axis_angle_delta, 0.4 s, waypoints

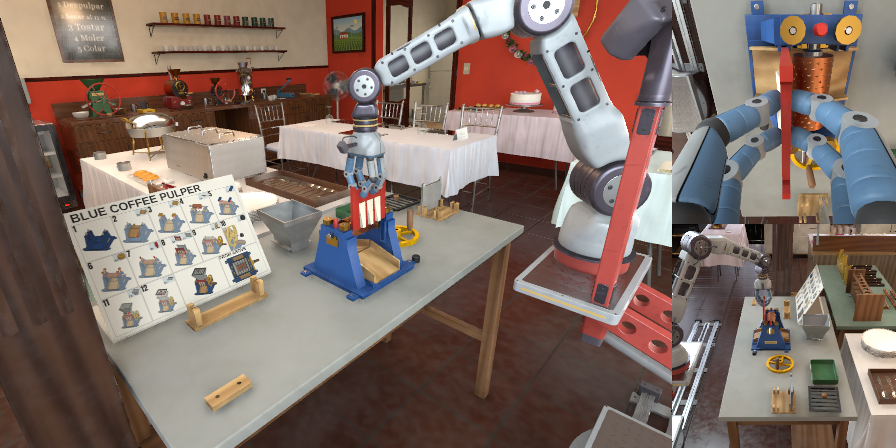R 741 346 249, 1 -1 -100, 100 2 1, 2, tips 19 -7 147, 18 11 146, -18 10 146, -18 -8 146. Base. Camera 108 1061 550, 67 -64 -38, -70 -71 -3

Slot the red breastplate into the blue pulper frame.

position: 0.0 0.0 -1.0; rotation: -0.99 -0.15 0.02 0.1; gripper: 0.0; thumb: 0.0 1.9 -1.1; index: 0.0 -2.9 -1.7; middle: 0.0 -2.4 -1.2; ring: 0.0 2.2 -1.1
base: 0.0 0.0 0.0
